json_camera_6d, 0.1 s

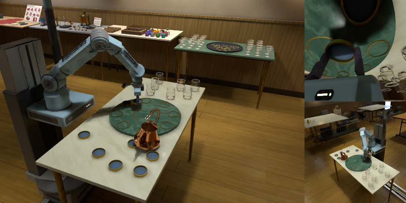R -99 -24 1635, 0 88 47, -7 -47 88, 67. Base. Camera 827, 0 -88 -47
{"arm": {"position": [-0.099, -0.024, 1.635], "rotation": [-0.997, 0.030, -0.064, -0.071, -0.473, 0.878], "gripper": 0.067}, "base": [0.000, 0.000, 0.000]}

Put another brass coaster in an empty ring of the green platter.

{"arm": {"position": [-0.081, -0.042, 1.681], "rotation": [-0.978, 0.102, -0.182, -0.209, -0.462, 0.862], "gripper": 0.058}, "base": [0.000, 0.000, 0.000]}
